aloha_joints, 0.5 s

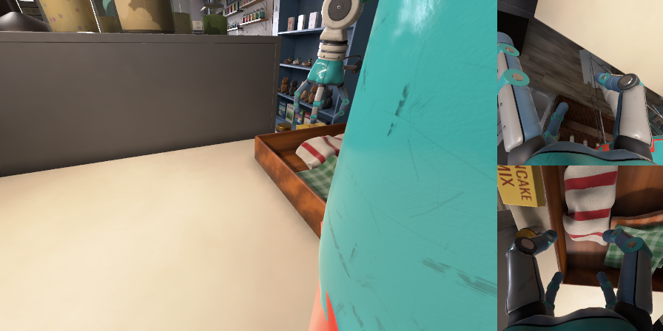R joints 30 126 -72 117 -74 40 84, 227 -610 144, 7 -6 -100, -9 99 -7, 84, tips 0 -49 123, 49 0 123, 0 48 123, -48 0 123. L joints 113 64 -108 127 -73 63 22, 350 202 228, 0 -1 -100, 59 -81 1, 58, tips 0 35 123, 97 0 108, 0 -36 123, -96 0 108. Torso joints 528. Base. Head -59 31. Camera 121 -77 295, 43 -73 -52, -86 -51 0
[1.981, 1.121, -1.888, 2.225, -1.282, 1.097, 0.376, 0.46, 0.000, 0.035, 0.123, 0.097, 0.000, 0.108, 0.000, -0.036, 0.123, -0.096, 0.000, 0.108, 0.516, 2.199, -1.261, 2.040, -1.290, 0.703, 1.462, 0.66, 0.000, -0.049, 0.123, 0.049, 0.000, 0.123, 0.000, 0.048, 0.123, -0.048, 0.000, 0.123, 0.528, 0.000, 0.000, 0.000, -1.038, 0.549]

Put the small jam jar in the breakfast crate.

[1.980, 1.121, -1.888, 2.225, -1.282, 1.097, 0.375, 0.46, 0.000, 0.035, 0.123, 0.096, 0.000, 0.109, 0.000, -0.036, 0.123, -0.096, 0.000, 0.109, 0.552, 2.036, -1.177, 1.782, -1.219, 0.891, 1.355, 0.67, 0.000, -0.049, 0.123, 0.049, 0.000, 0.124, 0.000, 0.049, 0.124, -0.048, 0.000, 0.123, 0.528, 0.000, 0.000, 0.000, -1.038, 0.549]
